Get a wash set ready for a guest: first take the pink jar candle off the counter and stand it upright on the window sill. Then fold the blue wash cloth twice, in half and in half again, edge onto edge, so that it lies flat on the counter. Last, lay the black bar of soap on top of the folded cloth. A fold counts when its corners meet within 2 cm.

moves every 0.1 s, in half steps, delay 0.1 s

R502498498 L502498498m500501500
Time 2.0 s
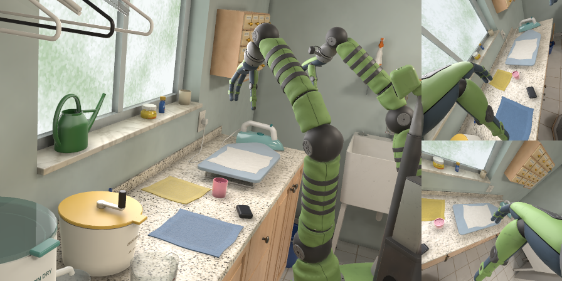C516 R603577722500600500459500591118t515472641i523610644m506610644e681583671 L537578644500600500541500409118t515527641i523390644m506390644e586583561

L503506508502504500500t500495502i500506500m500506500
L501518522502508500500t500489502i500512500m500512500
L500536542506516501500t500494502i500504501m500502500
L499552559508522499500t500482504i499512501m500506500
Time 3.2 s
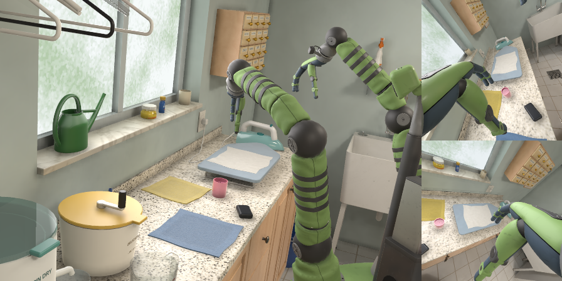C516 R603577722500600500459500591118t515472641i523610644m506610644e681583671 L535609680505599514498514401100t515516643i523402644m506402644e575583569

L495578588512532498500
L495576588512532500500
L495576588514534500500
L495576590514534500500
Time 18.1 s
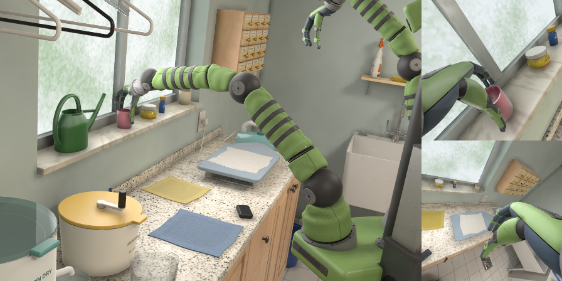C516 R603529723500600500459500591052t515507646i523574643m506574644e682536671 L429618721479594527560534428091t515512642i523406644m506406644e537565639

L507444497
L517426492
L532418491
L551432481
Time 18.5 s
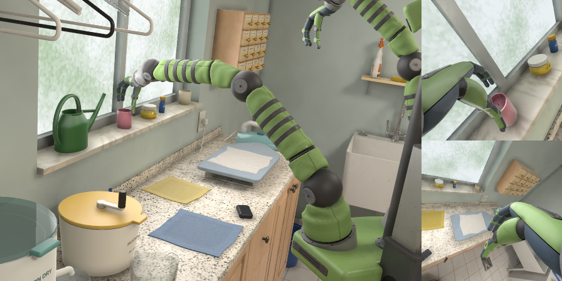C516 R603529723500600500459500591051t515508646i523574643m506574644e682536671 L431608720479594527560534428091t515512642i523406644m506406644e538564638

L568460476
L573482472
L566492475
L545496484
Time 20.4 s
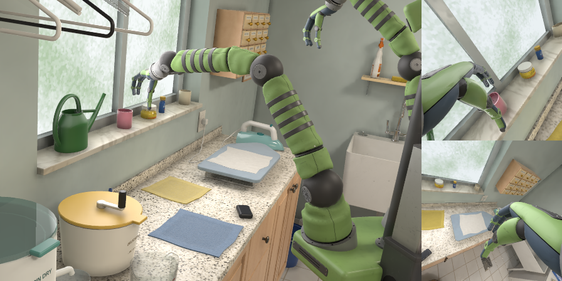C516 R604529722500600500459500591051t515508646i523574643m506574644e682535671 L446600715479594527560534428091t515512642i523406644m506406644e551548628

R485540476500478500500 L532500487496510499500t500488502i500512500m500512499
R479560465500468502500 L549502483494514499500t500489502i500512500m500512500
R472574457500462502500 L558504480492516499500t500498500i500502500m500503500
R468582455500458502500 L560508477492518499500t500494502i499504500m500502500
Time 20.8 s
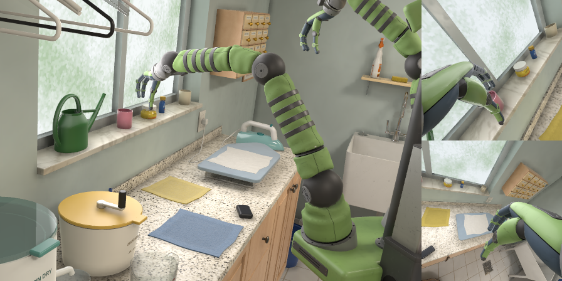C516 R601535719501600500449500586051t515508646i523574643m506574644e689533670 L450601713480595526557532424065t515499645i523419644m506419643e552546625

R467584453500456502500 L558512474490520499500t500497500i500503500m500503500
R467584453500456502500 L559518472490520499500t500496500i500505500m500505500
R468584455499458504500 L558520474490520499500t499498500i500504500m500505500
R468582455499458504500 L554526474492520499500t500493501i499505499
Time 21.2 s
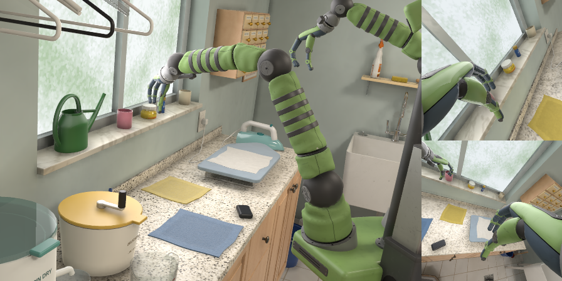C516 R593553710500600500425500566051t515508646i523574643m506574644e700532670 L462604708484596522546527415056t516494646i523424644m506423644e555541615

R468584455500456502500 L550528473492520497500t500485502i499510498m500505499
R466584455500456502500 L549534471490520497500t500501500i500499500m501500500
R466584455500456502500 L547536473490520499500
R466582455498458502500 L543540472490520499500
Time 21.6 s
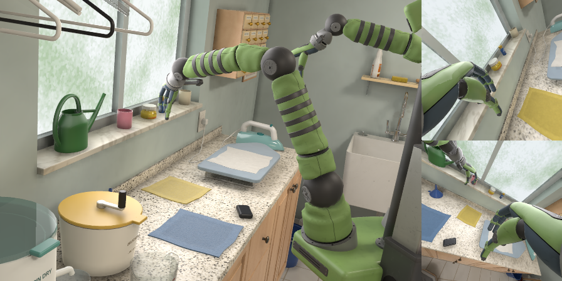C516 R587567702499600500411499546051t515508646i523574643m506574644e702532672 L470609703487597519536522409041t515485647i522431642m506427643e556540610

R467582453498458502500 L539542471490520499500
R466584455500458502500 L535544471490518497500
R466584455500456502500 L534546473492520499500
R466584455500456502500 L530550472492520499500
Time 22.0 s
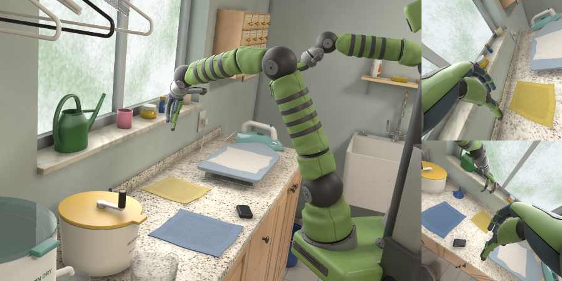C516 R580583694499600499402499520051t515508646i523574643m506574644e700533675 L477618698490598514524516404053t515493646i523425643m507425644e556539607

R468584455498456502500 L528550472490520499500e497502506
R468584455500456502500 L526552472490518499500
R466582455500456502500 L528550474490518497500
R466584455500458502500 L526552472490520499500
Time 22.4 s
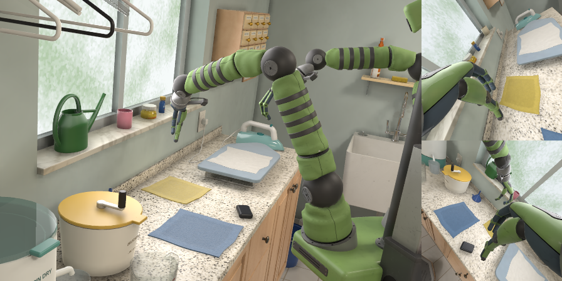C516 R573599686498600499400498492051t515508646i523574643m506574644e694536682 L482627692492599510512510401053t515493646i523425643m507425644e556540607

R466584455498458502500 L526552474490520499500
R466584455498458502500 L526552474492520499500
R466582455500456502500 L526550474492518499500
R466582455500456502500 L526552474490520499500
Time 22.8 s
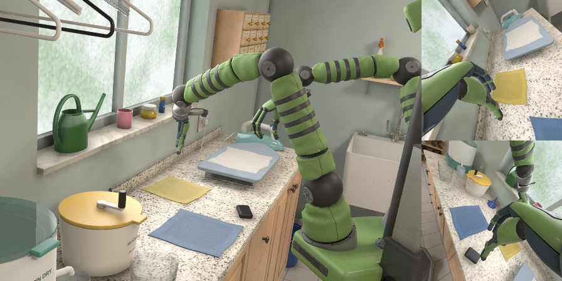C516 R565617677498600498408497462051t515508646i523574643m506574644e681545693 L487639686494600504498504400053t515493646i523425643m507425644e553541608

R466582455500456502500 L526554476490520499500
R466584455500458502500 L524554477490520499500
R466584455500458502500 L522554477490518499500
R466584455500456502500 L522556477490520499500
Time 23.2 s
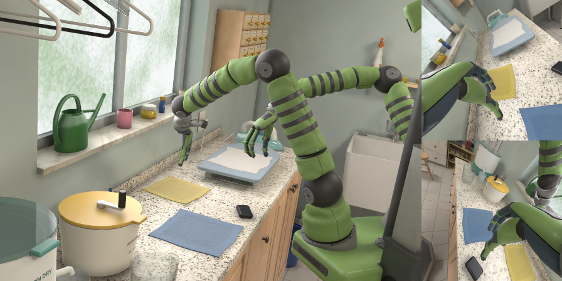C516 R559631670498600497420497440051t515508646i523574643m506574644e671554699 L491648682495600499487499401053t515493646i523425643m507425644e552542609

R468586455500456502500 L521558481492520499500
R470588459500456502500 L518560485492520499500
R471588461500458502500 L516558486490518497500
R475590466500458502500 L514560486490518499500
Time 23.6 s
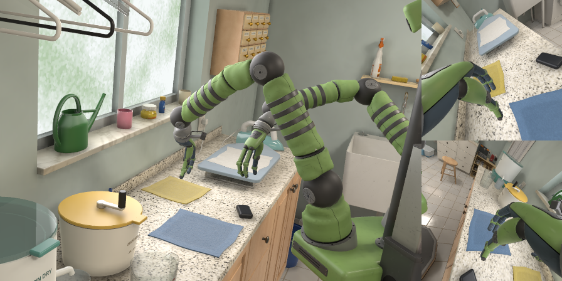C516 R552647662498600497440496420051t515508646i523574643m506574644e656568704 L494659678495600495475493404053t515493646i523425643m507425644e548545613

R480594471500460502500 L512560490492518499500
R485598478500472500500 L511562492494514499500e476528537
R488596482500486500500 L509560495e477528535
R494584489 L507552497
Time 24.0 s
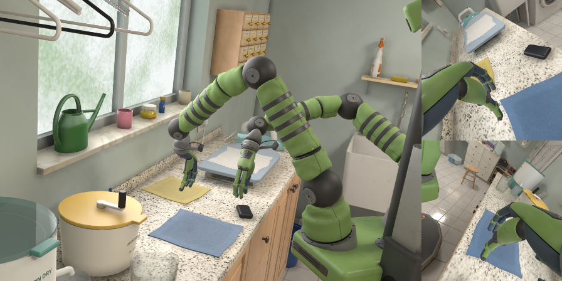C516 R548665656498600496462495408051t515508646i523574643m506574644e644584705 L496671676496599490464489407053t515493646i523425643m507425644e544549619

R499570494 L504542499
R502552498 L502532498
R502536498 L502522498
R502518500 L502512498
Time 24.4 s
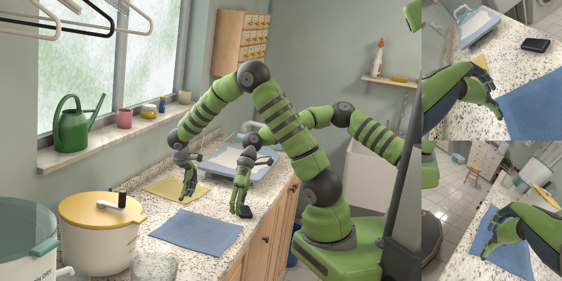C516 R546680655499600496463496407051t515508646i523574643m506574644e639593706 L496681676496599489463488408053t515493646i523425643m507425644e540554623

hold
hold
hold
hold
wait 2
